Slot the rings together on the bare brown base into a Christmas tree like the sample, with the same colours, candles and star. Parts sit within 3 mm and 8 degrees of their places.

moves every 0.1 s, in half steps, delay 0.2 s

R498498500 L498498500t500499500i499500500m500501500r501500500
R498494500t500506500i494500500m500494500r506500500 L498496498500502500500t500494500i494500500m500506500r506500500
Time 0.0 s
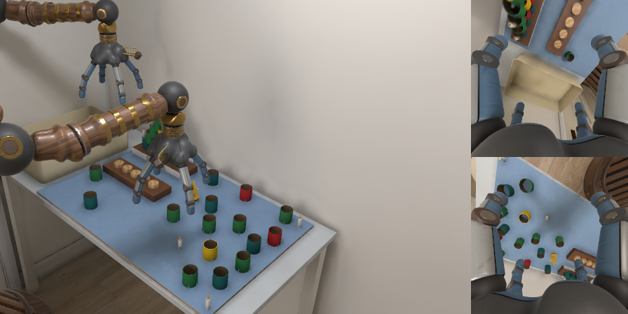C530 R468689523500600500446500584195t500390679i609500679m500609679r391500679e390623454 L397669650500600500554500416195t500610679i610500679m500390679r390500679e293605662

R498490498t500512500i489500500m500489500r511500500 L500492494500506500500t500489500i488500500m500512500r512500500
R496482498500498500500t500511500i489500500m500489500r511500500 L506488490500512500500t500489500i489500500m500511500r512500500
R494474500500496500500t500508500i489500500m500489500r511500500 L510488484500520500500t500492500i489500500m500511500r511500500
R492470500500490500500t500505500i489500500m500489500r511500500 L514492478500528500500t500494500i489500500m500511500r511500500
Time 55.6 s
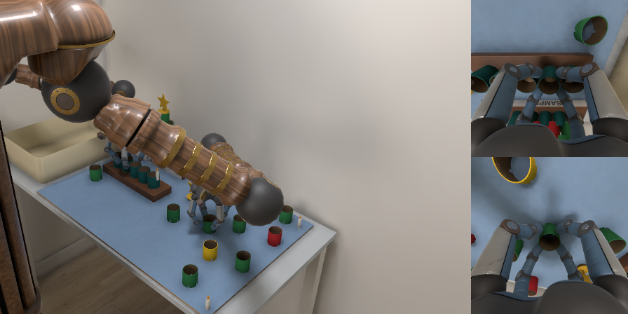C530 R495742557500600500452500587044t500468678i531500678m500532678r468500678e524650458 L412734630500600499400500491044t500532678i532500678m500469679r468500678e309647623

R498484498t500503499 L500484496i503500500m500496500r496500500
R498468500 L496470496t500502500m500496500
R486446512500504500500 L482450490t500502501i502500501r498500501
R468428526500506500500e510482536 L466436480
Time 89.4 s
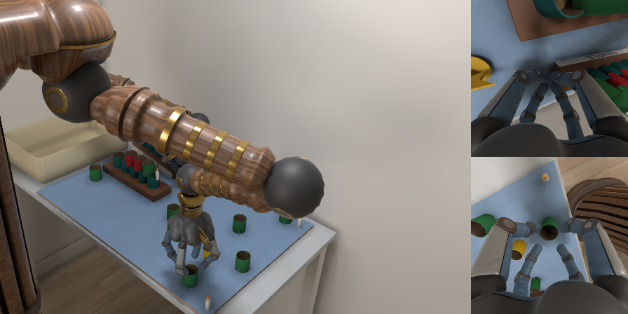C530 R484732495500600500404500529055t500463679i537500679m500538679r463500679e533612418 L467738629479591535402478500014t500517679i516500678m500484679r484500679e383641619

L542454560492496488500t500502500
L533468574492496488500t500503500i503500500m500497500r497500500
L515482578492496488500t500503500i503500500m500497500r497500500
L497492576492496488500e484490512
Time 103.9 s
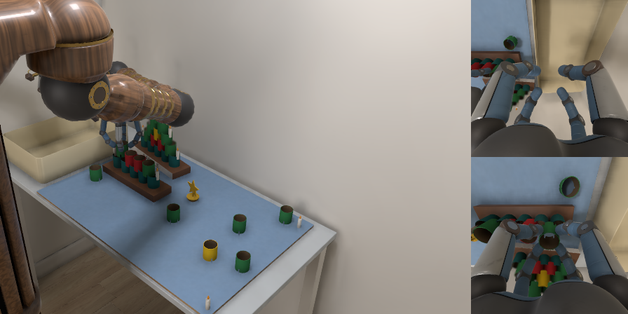C530 R407719634501600500490500599041t500469678i530500678m500530678r469500678e467638549 L353682648504599517401506487056t500538679i537500678m500462679r462500679e252611602

R500512496t500503499i497499499m499497499r504501499 L500496496
R500512498t500501500i499500500m500499500r501500500 L500492496
R500510498t500499500i501500500m500501500r499500500 L502490496
R500508496t500499500i501500500m500501500 L508496492
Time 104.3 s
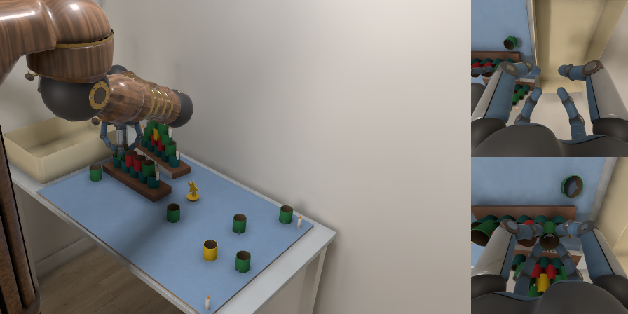C530 R407722634501600500490500599042t500469678i530500678m500530678r469500678e466639549 L353682648504599517401506487056t500538679i537500678m500462679r462500679e252611602

R500504496t500498500i502500500m500502500r498500500 L514506486
Rt500497500i503500500m500503500r497500500 L520520480
R500496498 L526530476
R500484498t500498500i503500500m500504500r497500500 L530542472
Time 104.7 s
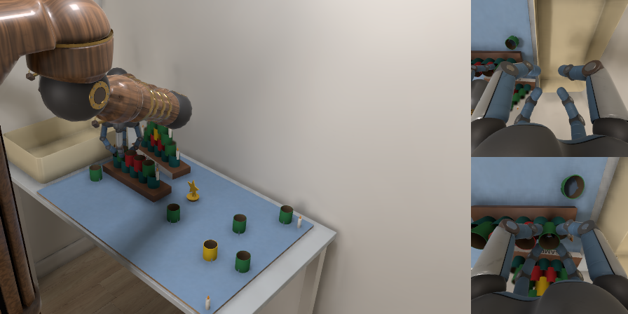C530 R407724634501600500490500599046t500467678i532500678m500532679r467500678e466640549 L355682646504598517401506488056t500538679i537500678m500462679r462500679e254613603

R504468496t500498500i503500500 L532550470e524532514
R518448490r498500500 L534552468
R538436482502502500500e544478492 L534552468
R566446472502504500500m500501500e564484478 L536554468
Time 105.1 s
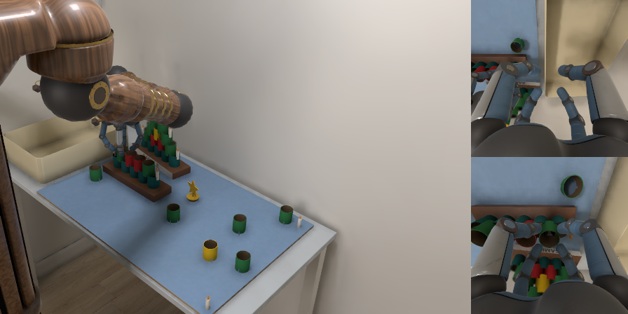C530 R408721634501600500490500599052t500464678i535500678m500536679r464500678e467639549 L361691642504599517401506487056t500538679i537500678m500462679r462500679e257618606

R588464465500506500500t500499500i501500500m500501500r499500500e572496465 L534554468
R600480459500506500500t500499501i501500501e572504457 L532554470
R602490459500506498500e568506452 L532554470
R602498459498506498500e562508450 L530554470
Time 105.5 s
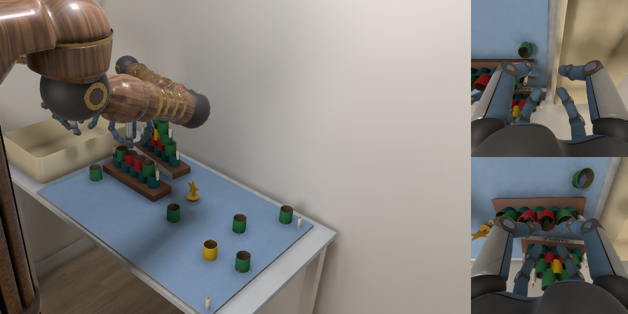C530 R423709628501600502493498600055t500463678i537500678m500537679r463500678e486637540 L370705635504599517401506488056t500538679i537500678m500462679r462500679e265629608

R600502459498506498500e558508448 L530556470
R600504459500506498500e556508444 L530554474
R600506459500506498500e552506444 L528552476
R600508459e550502444 L524546476
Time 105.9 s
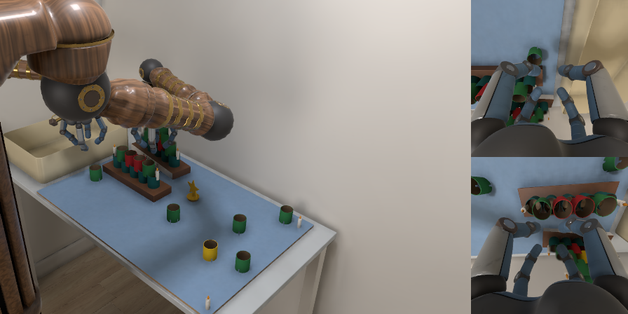C530 R443709621502600502497498600055t500462679i538500679m500537679r463500678e497638530 L376716630504599517401506487056t500538679i537500678m500462679r462500679e270636609

R600508459500504498500e546504444 L518540482
R600510459500506498500e542504442 L514532486
R600512461500506498500e538502442 L508526490
R600512461500506498500e534502444 L504516494
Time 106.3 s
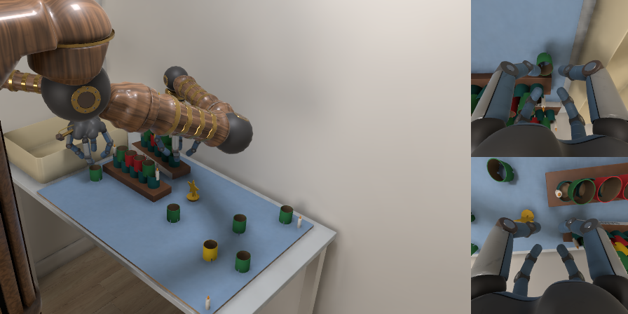C530 R468711611503600503501497600055t500462679i538500679m500537679r463500678e511640513 L381728625504599517401506487056t500538679i537500678m500462679r462500679e276644608

R598512459500506498500e532502444 L500508496
R598512459e528500446
R600514461500504498500e526498448 L500500498
R600516461502506498500e524498450
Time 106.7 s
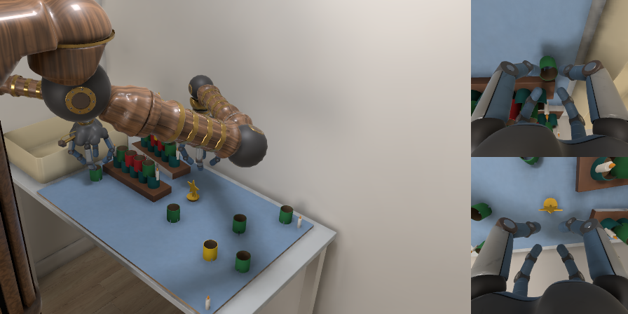C530 R490714603504600503505497600055t500462679i538500679m500537679r463500678e519641499 L382732624504599517401506487056t500538679i537500678m500462679r462500679e277645608

R600516459502506498500e520500450
R598516459500506498500e516498454
R598518461500506498500e514498460
R598518461502506498500e514498462
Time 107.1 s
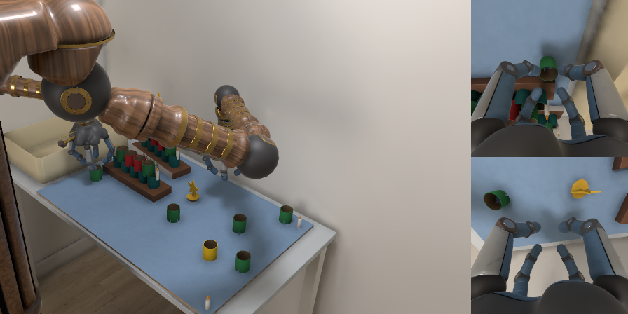C530 R513718594505600503509496600055t500462679i538500679m500537679r463500678e524640487 L382732624504599517401506488056t500538679i537500678m500462679r462500679e277645608

R598518461502506498500e512498464
R598520459e508498470
R596520461502504498500e506498474
R594522461502506498500e506498480
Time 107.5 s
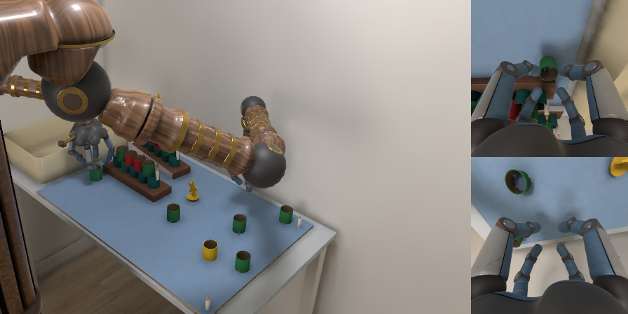C530 R534722586506600504513495599055t500462679i538500679m500537679r463500678e527640478 L382732624504599517401506487056t500538679i537500678m500462679r462500679e277645608

R590524463502508498500e504500486
R576522469e502500494
R560520476500504498500
R536518484
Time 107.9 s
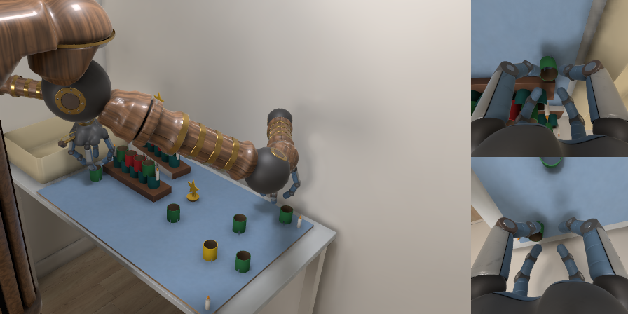C530 R555728578506600505518494598055t500462679i538500679m500537679r463500678e528640474 L382732624504599517401506487056t500538679i537500678m500462679r462500679e277645608

R516516490
hold
R500500498
hold
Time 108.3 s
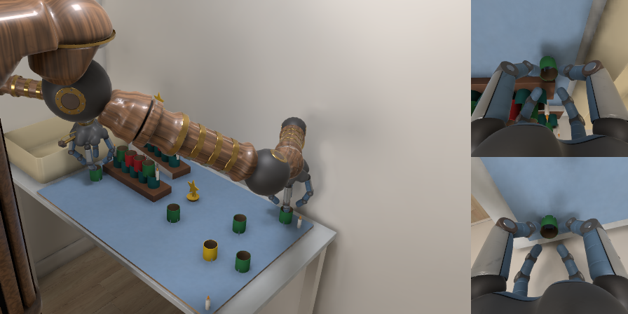C530 R562732575507600504519495598055t500462679i538500679m500537679r463500678e528641474 L382732624504599517401506487056t500538679i537500678m500462679r462500679e277645608

hold
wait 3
R498498500 L498500500
hold
hold
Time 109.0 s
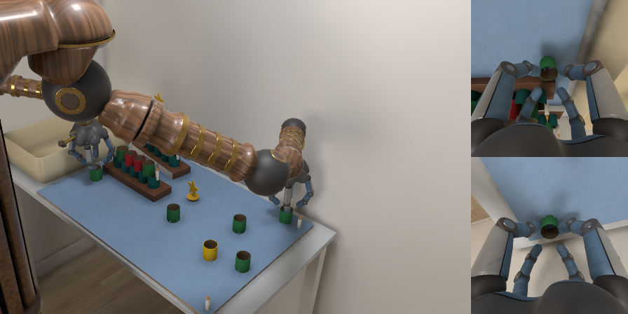C530 R562732575507600504519494598055t500462679i538500679m500537679r463500678e528641474 L382732624504599517401506488056t500538679i537500678m500462679r462500679e277645608

R498498498 L498498498
hold
R498500498
R498510498
R498522498
R500530498
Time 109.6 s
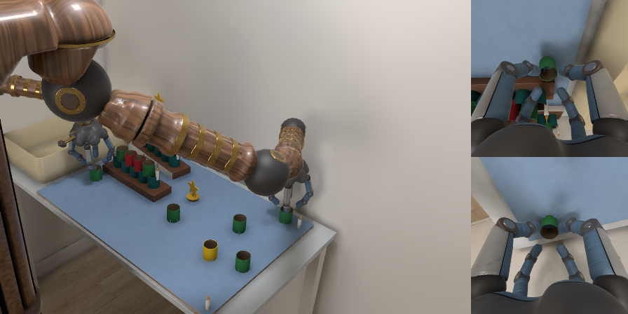C530 R562733575507600504519495598055t500462679i538500679m500537679r463500678e527641474 L382732624504599517401506487056t500538679i537500678m500462679r462500679e277645608

R500530498t500504500i496500500m500498501r502500501
R498526498t500506500i494500500m500495501r504500501
R498520498502498498500t500506500i494500500m500495500r504500500
R498512498t500501499i498500499m500497499r502500499
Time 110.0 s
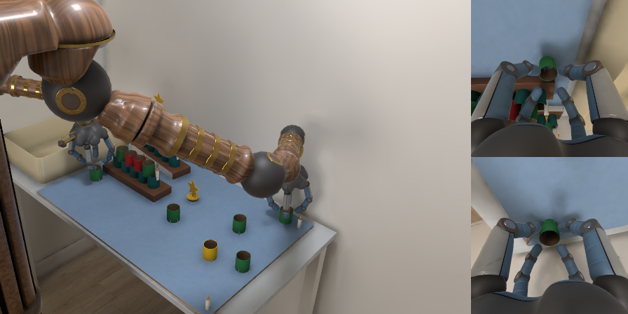C530 R562740575507600504519495598050t500466679i535500679m500536680r464500679e525644476 L382732625504599517401506487056t500538679i537500678m500462679r462500679e277645608

R500506498t500504498i494500497m500493497r507500497
R500502498t500501500i499500500m500498500r503500500
Rt500502499i497500499m500497499r502500499
Rt500504498i493500497m500493497r505501497
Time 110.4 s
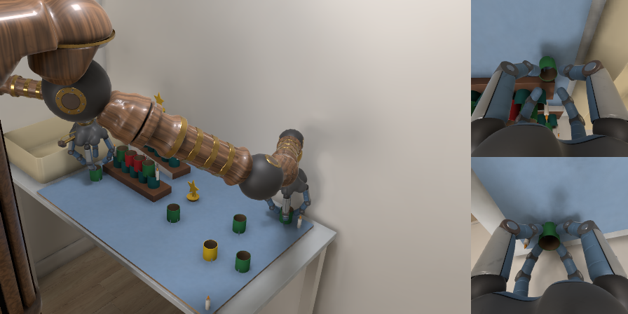C530 R562742575508600505518494598043t500469679i531500679m500532679r468500678e525645476 L382732624504599517401506487056t500538679i537500678m500462679r462500679e277645608

R498498498r506501497
R498486498i494500498
R496468498r505500499e510484502
R484444502e516474498
R468426508
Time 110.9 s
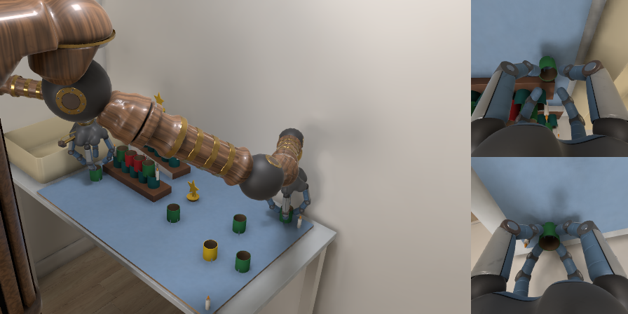C530 R562740575508600505518494598041t500470678i530500678m500531678r469500677e525645475 L382732625504599517401506487056t500538679i537500678m500462679r462500679e277645608

R444428514500496502500
R424438521500494502500
R412450525500494500500e504490518
R406460527498494500500e500492524
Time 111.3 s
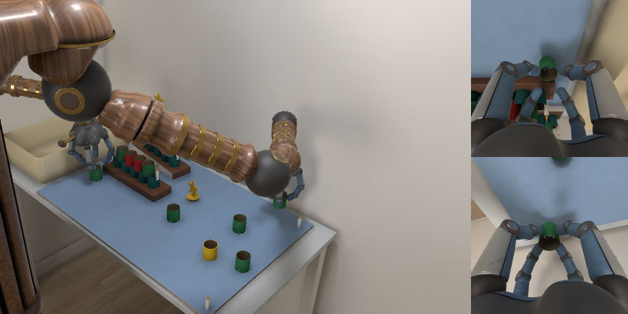C530 R553725578507600506516493598041t500470678i530500678m500531678r469499678e528640472 L382732624504599517401506487056t500538679i537500678m500462679r462500679e277645608

R402468527498494502500e496498530
R400472527500494502500e492500534
R400474527500494502500e490502536
R400476527500494502500e488504542
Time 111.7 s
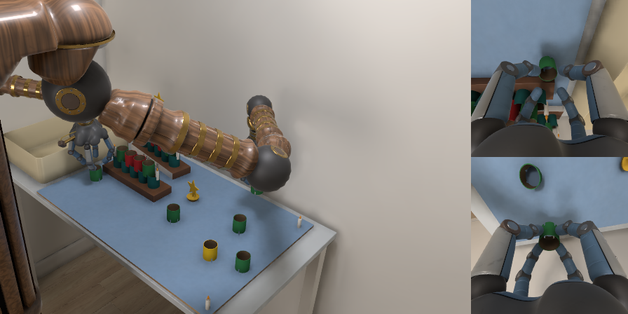C530 R529716585508600505511494599041t500470678i530500678m500531678r469499678e528639477 L382732625504599517401506487056t500538679i537500678m500462679r462500679e277645608

R400480527500494500500e486504546
R400480527500494500500e484504550
R400482527500494502500e482504552
R400484527500494502500e478504554
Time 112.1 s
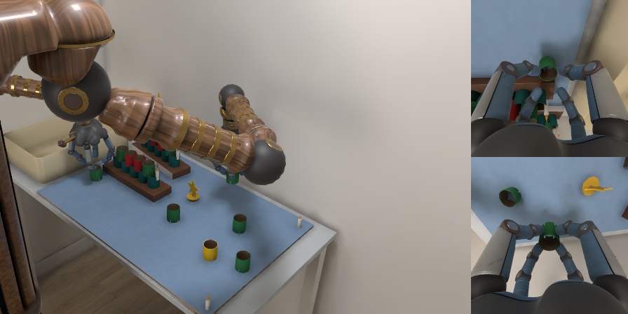C530 R507712592508600506507494600041t500470678i530500678m500531678r469499678e525640486 L382732625504599517401506487056t500538679i537500678m500462679r462500679e277645608

R400484527500494502500e474504558
R400486527500494500500e472504560
R400488527500492500500e470502562
R400488525500492502500e466502562
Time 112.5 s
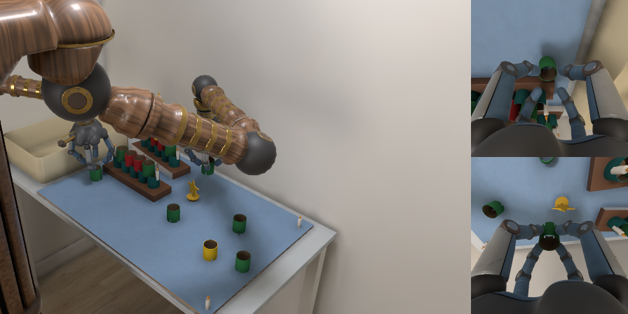C530 R485708598507600506503494600041t500470678i530500678m500531678r469499678e520640498 L382732625504599517401506487056t500538679i537500678m500462679r462500679e277645608

R400488525500494502500e464502562
R400490527502494500500e460500564
R400490527502494500500e456500564
R400490527500494502500e452498564
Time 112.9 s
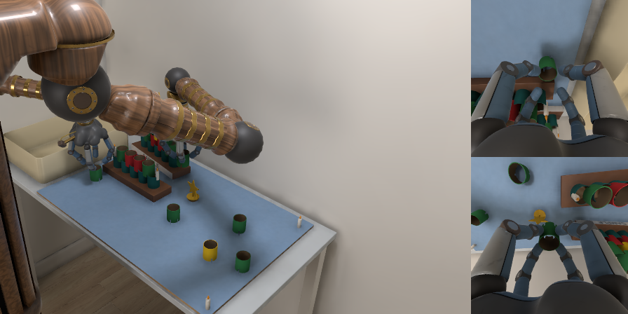C530 R465707604506600506498494600041t500470678i530500678m500531678r469499678e514641508 L382732625504599517401506487056t500538679i537500678m500462679r462500679e277645608

R402494525500494502500e448498564
R406498523502494500500e448498558
R422502519502494500500
R438504516502494502500
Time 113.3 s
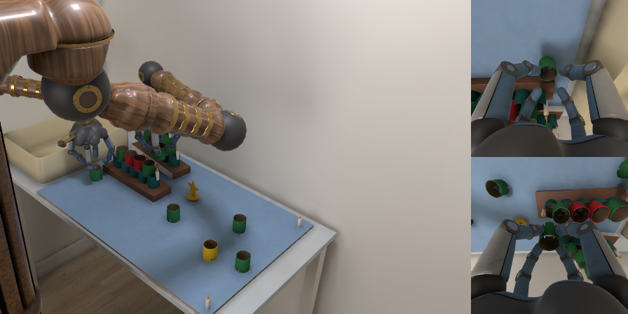C530 R441705611506600506493495600041t500470678i530500678m500531678r469499678e501640525 L382732625504599517401506487056t500538679i537500678m500462679r462500679e277645608

R462508510
R482510502
R496506498
hold
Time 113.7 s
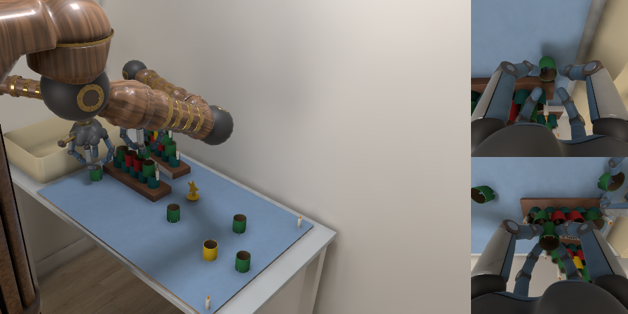C530 R431707614506600506490494599041t500470678i530500678m500531678r469499678e495641530 L382732625504599517401506487056t500538679i537500678m500462679r462500679e277645608

hold
hold
hold
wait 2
R502500496m500495498r505500497
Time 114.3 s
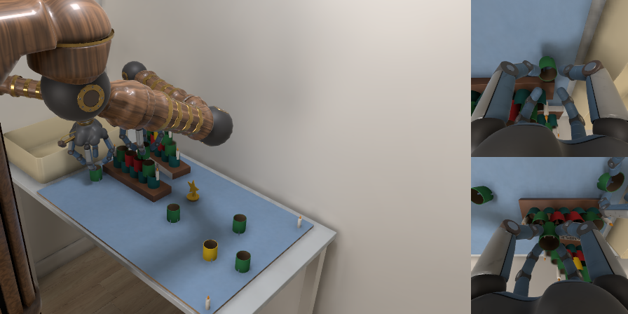C530 R431708614505600507490494599041t500470678i530500678m500531678r469499678e495641530 L382732625504599517401506487056t500538679i537500678m500462679r462500679e277645608

hold
R500498496
hold
hold
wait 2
